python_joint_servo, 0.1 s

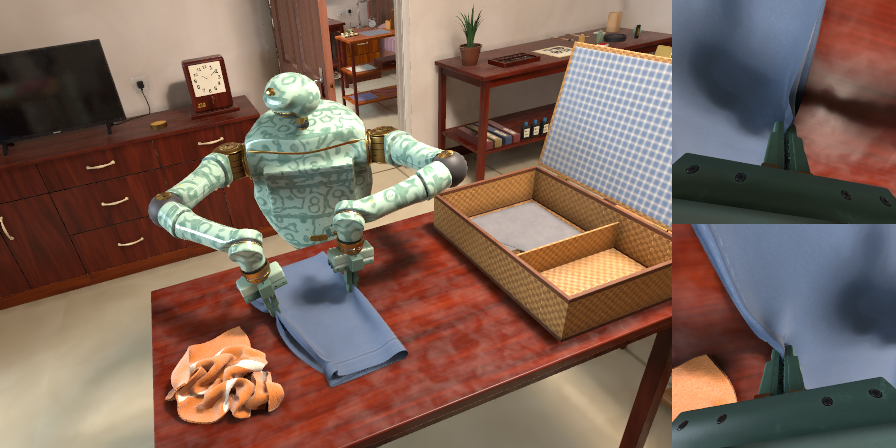R joints 108 28 -95 87 126 -94 62, 580 -105 812, -5 15 -99, -40 90 15, 4. L joints 114 31 -104 107 119 -89 122, 515 97 811, 3 -7 -100, -35 93 -7, 3. Torso joints 168. Base. Camera 1505 112 1596, -86 -3 -51, 3 99 -10
right.servo_j([1.879, 0.497, -1.666, 1.516, 2.196, -1.649, 1.082])
right.gripper.move(0.004)
left.servo_j([1.998, 0.535, -1.807, 1.863, 2.073, -1.554, 2.127])
left.gripper.move(0.003)
torso.move(0.168)
base.move(0.000, 0.000, 0.000)

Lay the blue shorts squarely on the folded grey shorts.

right.servo_j([1.898, 0.498, -1.664, 1.519, 2.219, -1.665, 1.090])
right.gripper.move(0.002)
left.servo_j([2.017, 0.535, -1.803, 1.868, 2.097, -1.566, 2.132])
left.gripper.move(0.002)
